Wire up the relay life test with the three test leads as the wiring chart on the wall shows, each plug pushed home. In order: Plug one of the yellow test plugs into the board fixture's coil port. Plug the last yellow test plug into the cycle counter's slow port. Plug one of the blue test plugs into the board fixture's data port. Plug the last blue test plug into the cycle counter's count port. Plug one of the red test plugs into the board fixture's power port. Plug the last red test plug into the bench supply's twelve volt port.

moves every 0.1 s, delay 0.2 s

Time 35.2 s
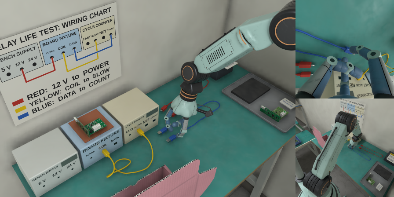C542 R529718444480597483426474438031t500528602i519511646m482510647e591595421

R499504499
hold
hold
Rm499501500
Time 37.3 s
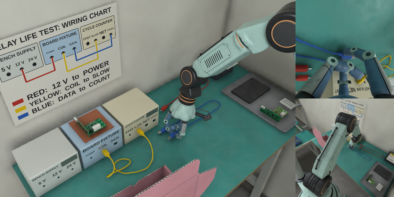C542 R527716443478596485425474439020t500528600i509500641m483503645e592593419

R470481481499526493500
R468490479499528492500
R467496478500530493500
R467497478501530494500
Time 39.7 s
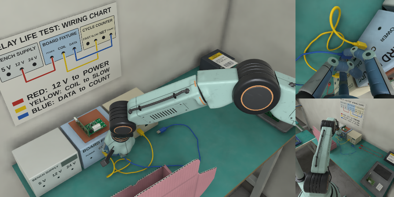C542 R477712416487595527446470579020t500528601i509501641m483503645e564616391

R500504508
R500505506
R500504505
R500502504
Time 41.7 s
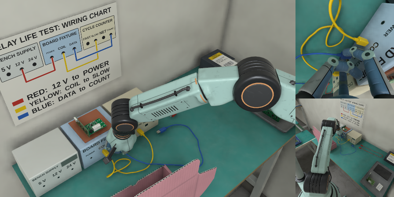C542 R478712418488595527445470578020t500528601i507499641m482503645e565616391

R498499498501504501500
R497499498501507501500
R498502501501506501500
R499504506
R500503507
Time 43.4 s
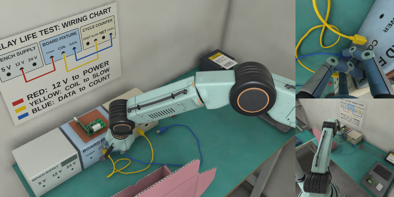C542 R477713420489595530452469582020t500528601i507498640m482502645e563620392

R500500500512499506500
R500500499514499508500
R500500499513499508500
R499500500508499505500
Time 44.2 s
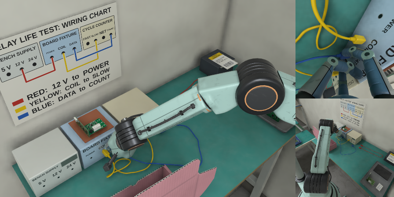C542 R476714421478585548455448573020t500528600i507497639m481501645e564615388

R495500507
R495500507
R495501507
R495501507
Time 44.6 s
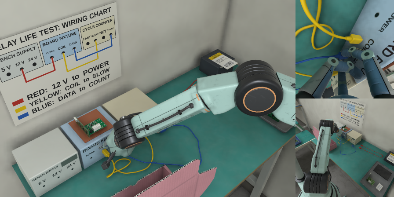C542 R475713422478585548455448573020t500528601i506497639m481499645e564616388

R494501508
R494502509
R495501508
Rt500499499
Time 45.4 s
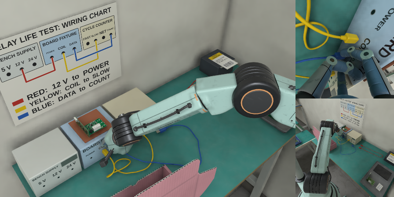C542 R474713424478585548456447572019t500526597i506496638m480499645e564617389

Rt500502503i479499487m522495489
hold
R502500498
R502500498500500500500
R503500498499496500500
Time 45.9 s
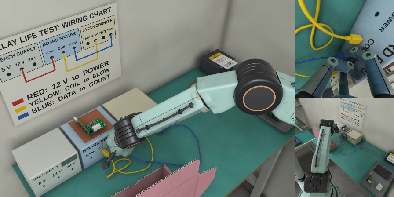C542 R475713422477585548456447572020t500528599i507502641m482506647e564615388

R503500498498493500500
R503500499497492500500
R503500499497492500500
R502500498498495500500
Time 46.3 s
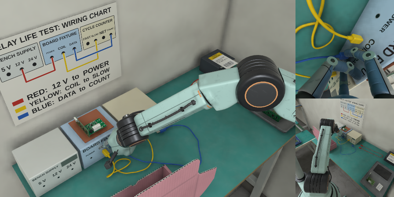C542 R475713422473586544450448570020t500528599i507503641m482505647e566612390

hold
hold
Ri498501498m499501500
Rt500500501i509505499m497502500
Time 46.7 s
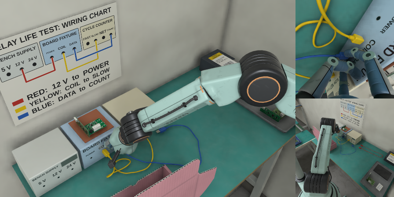C542 R475713422471586541447449568020t500528599i507503641m481505647e567611391

Rm496502500
Rt500500502i509504499m498501499
Ri510505501m500500499
Rt500501502i505503503m503500500
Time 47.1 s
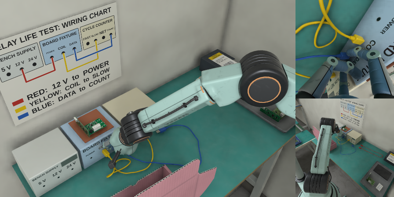C542 R476713422471586541447449568029t500528601i514508640m477507647e567611390

Ri502502504m503502500
Ri499500504m503502501
Rm505503500
Rm507503500
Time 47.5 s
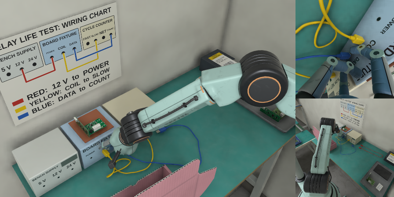C542 R476713422471586541447450568033t500529603i519511644m479508647e567611390

Rm508503499
hold
R500500500m506501498
R503499500m505500497
R505499499m504498497
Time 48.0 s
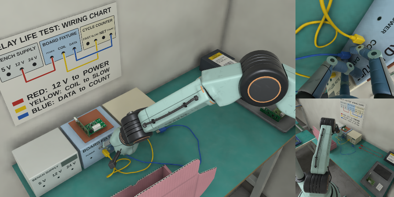C542 R476713422471586541447450568031t500529603i518510645m482510647e567611390

R504499499m501497497
Rm497496499
Rm493496501
Rm496500502
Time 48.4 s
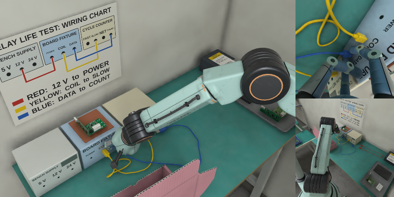C542 R478713422471586541447450568029t500529602i518510645m485509644e567609391

Ri500500501m499503502
R501501498
R502501497m501503501
R502501498
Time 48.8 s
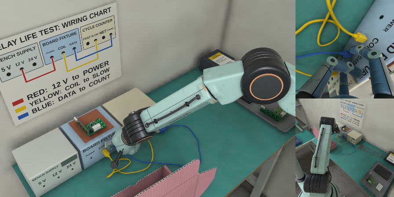C542 R478713422471586541447450568031t500529603i519510646m480508646e567609390

Rm501501500
hold
hold
Ri491495501m508495500
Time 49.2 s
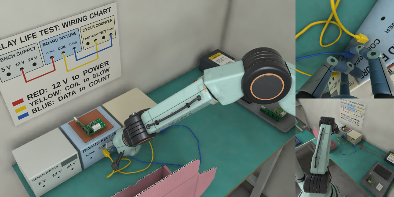C542 R478714421471586541447450568032t500529602i519510646m481511647e568609390

Ri482490490m518489490
Ri482490490m518490490
Ri482490489m518490489
Ri481493488m519492488
Ri480494488m520494488
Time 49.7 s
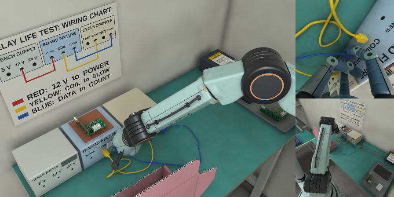C542 R478714421471586541447450568022t500529602i513505645m487505645e567609390

hold
Rt500500499
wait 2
R500499500
R498499502
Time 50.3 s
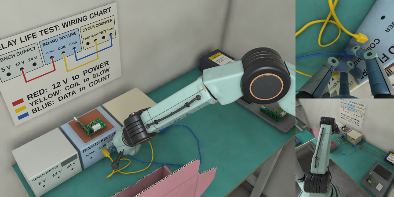C542 R478714421471586541447449568021t500529602i513504645m487505645e567609390

R497500503
R496500504
R496500505
R495500506
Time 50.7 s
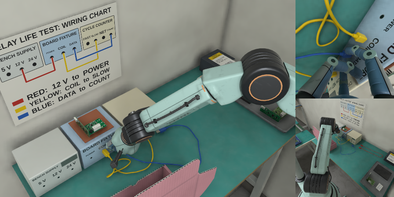C542 R477713422471586541447450568020t500529602i512500643m487501643e567610391

R495501506
R495501506
R496501506
R498501503
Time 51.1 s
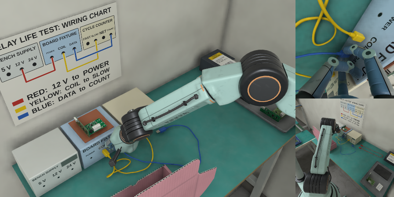C542 R476713424471586541447450568020t500529602i512497642m487497642e567611391

R504501495
R509501489
R508501490
hold
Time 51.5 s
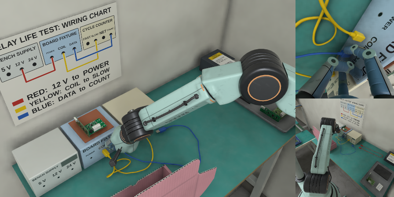C542 R477713422471586541447449568020t500529602i513502644m488503644e567609391

hold
hold
Rt500500501i498501497m501501497
Rt500499499i509505498m491505498
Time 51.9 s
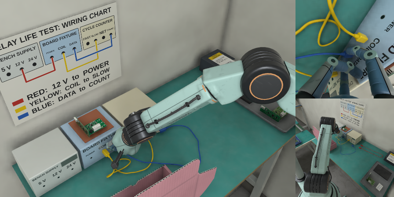C542 R478714422471586541447449568021t500529602i513505644m488505645e567609391

hold
Ri509504498m491504498
Ri504503502m495503502
Ri499501503m500501503
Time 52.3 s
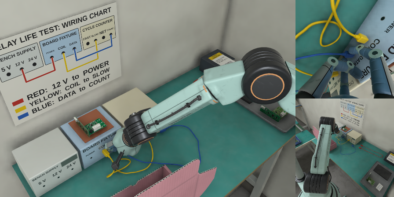C542 R478713421471586541447449568033t500528601i521509642m480510642e568609390

Rt500501501i496500503m504499503
Ri496499502m504499502
Rt500501501
Rt500500501i499500501
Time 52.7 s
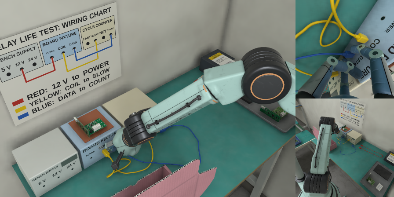C542 R478713421471586541447450568033t500528602i519510645m480511646e568609390

Rm501500501
hold
R501498500
R504487499499499500500
R509475499499496499500
R521467503498489495500
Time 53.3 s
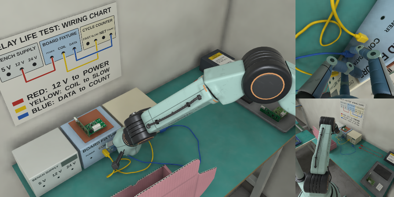C542 R479711421471587541447450568031t500528603i519510646m482511647e569607390

R533467508497481490500
R541479513495478487500
R546492517494477486500
R546500519493478488500
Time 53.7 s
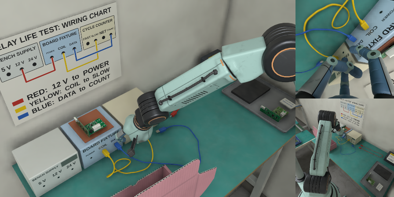C542 R492699423473591530426460554031t500528603i519511646m482510647e580591395

R546502522493478490500
R544502526493479493500
R540502530494481496500
R535504538495482499500
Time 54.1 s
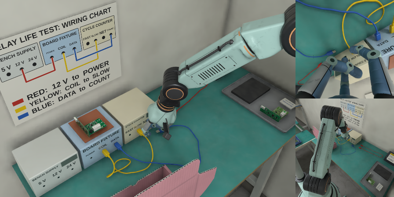C542 R512699432478597513408475530031t500528603i519511646m482510647e590584403

R526506541497483502500
R514510536499487502500
R506513526500492502500
R501510513
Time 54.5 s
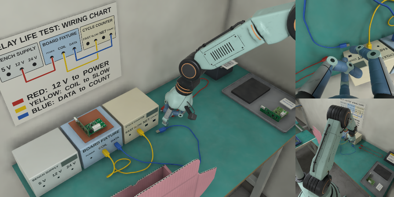C542 R523702448475597503404475508031t500528603i518510646m482510647e596584413

R500503505500499500500
hold
hold
R500516500500498503500
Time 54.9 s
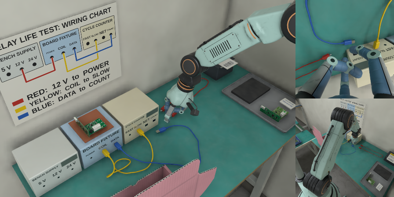C542 R523704451474597501404474505031t500528603i518510646m482510647e595586415

R500532501500496505500
R499534502500497504500
R495526501
R495518499
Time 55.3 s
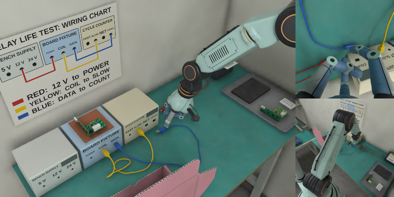C542 R523714452469595500405469502031t500528603i518511646m482511647e592591419

R496512499
R498507499
R500504498
R503501496
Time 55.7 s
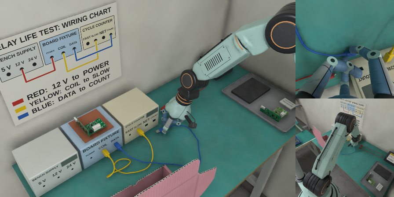C542 R521720452469595500405469501031t500528603i518511646m482511647e589595420

R504500495
R503500495
R502500496
hold
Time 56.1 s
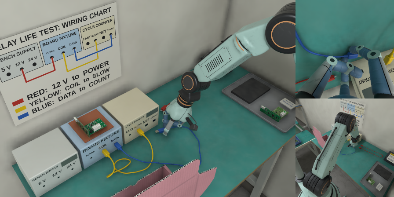C542 R522721450469595500405469502031t500528603i518510646m482511647e590595419

R500500500
R497500502
R494500502
R495500501
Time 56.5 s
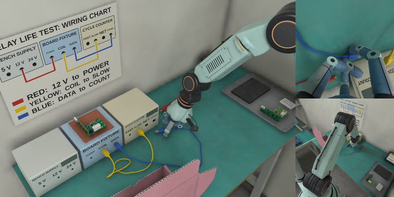C542 R522721449469595500405469502031t500528603i518510646m482511647e590595419

hold
hold
R500500500
R499500500500501500500
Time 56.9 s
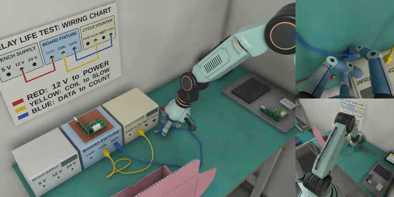C542 R521721450469595500405469502031t500528603i518510646m482511647e589595419

R498500501500504501500
R496500501500507502500
R493500499500509501500
R492500497500509500500
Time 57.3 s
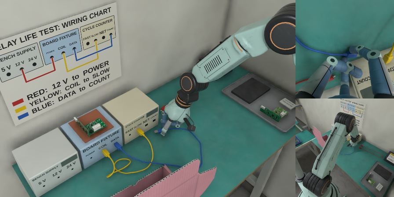C542 R520721450468595502406468507031t500528603i518511646m482511647e589595419

R494500498
R498500499
R502500496
R505500493500499501500
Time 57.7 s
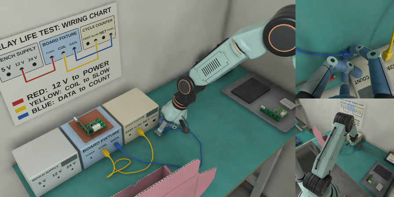C542 R517721449468595505406468514031t500528603i518510646m482511647e588596418

R506500492500497501500
R506500492500496500500
R504500493500496500500
R503500495500497500500
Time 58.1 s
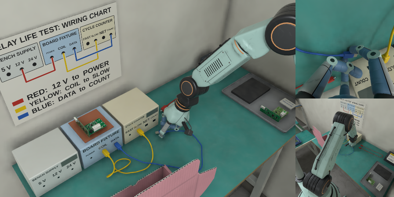C542 R520721446467594504406467511031t500528603i518510646m482511647e589594417

R502500497
hold
R499500501
R498500503
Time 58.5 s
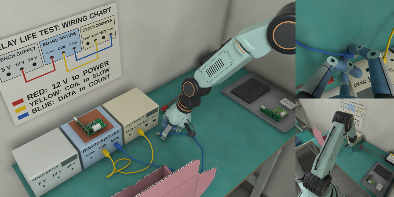C542 R521721445467594503406467509031t500528603i518510646m482511647e589593417

hold
hold
hold
R501500501500495500500
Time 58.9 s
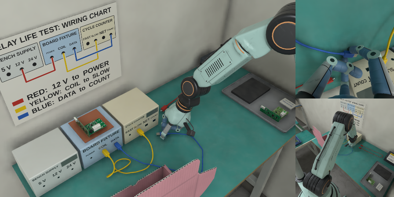C542 R520721445467594503406467509031t500528603i518511646m482511647e589594417

R502500502500491500500
R502501503500490500500
R502501502500491500500
R501500501500494500500
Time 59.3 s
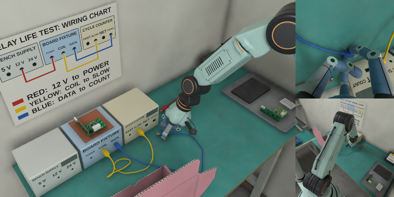C542 R521721446467594499406467499031t500528603i518511646m482511647e589594418

hold
hold
Ri492495500m508495500
Ri482490490m518489490
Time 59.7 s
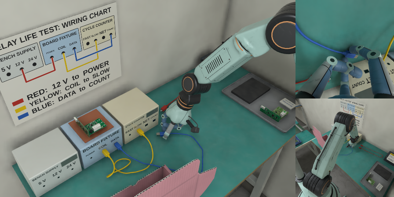C542 R521721446467594498406467494031t500528603i518510646m482511647e589594419

Ri482490490m518489490
Ri482491488m508497499
Ri480495488m520494488
Ri478498487
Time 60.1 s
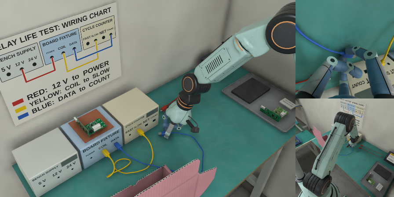C542 R521721446467594498406467494020t500528603i512502643m486502645e589594419

Ri477501487
Rm520498489
Ri478499488
Ri480496488m520500490
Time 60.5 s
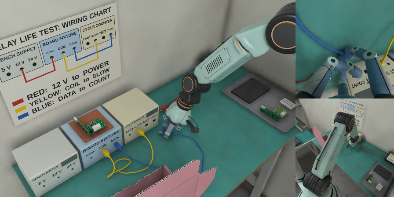C542 R521721446467594498406467494020t500528603i510505643m486499644e589594419

Ri481494487m520501490
hold
R500498500
R501489500501500500500
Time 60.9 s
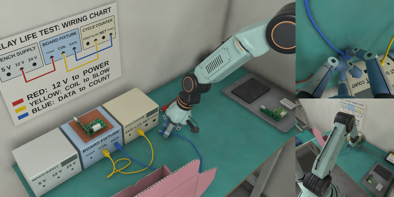C542 R521721446467594498406467494020t500528603i509506642m485499644e589594419

R502479499501502501500
R502476498501509499500
R501480497500517497500
R499484496500520496500
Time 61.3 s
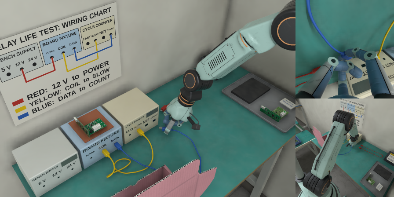C542 R522714446467594501406467499020t500528603i509506642m485499644e592589416

R498487495501521496500
R495491491502520498500
R493496488503520499500
R493503491503520499500
